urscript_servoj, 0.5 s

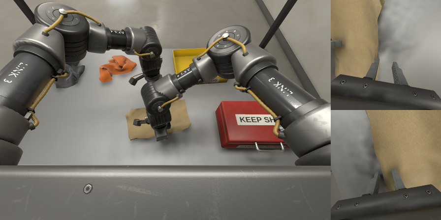R joints 81 -10 -121 100 -63 -17 96, 360 26 14, 5 1 -100, 97 23 5, 33. L joints 87 1 -117 72 -63 9 -95, 543 55 61, -6 -2 -100, 98 21 -6, 36. Torso joints 797. Base. Head 0 61. Camera 116 0 675, 48 0 -87, 0 -100 0
servoj([1.4079, -0.1803, -2.1062, 1.7431, -1.1013, -0.2964, 1.6810]) # right
rq_move(180) # right
servoj([1.5181, 0.0241, -2.0476, 1.2549, -1.1001, 0.1534, -1.6662]) # left
rq_move(172) # left
set_torso([0.797])
set_base([0.000, 0.000, 0.0000])
set_head([0.0009, 1.0649])

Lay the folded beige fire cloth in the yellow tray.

servoj([1.4044, -0.1804, -2.1082, 1.7236, -1.0958, -0.2901, 1.6631]) # right
rq_move(201) # right
servoj([1.5177, 0.0233, -2.0484, 1.2512, -1.0999, 0.1558, -1.6685]) # left
set_base([0.000, 0.000, 0.0001])
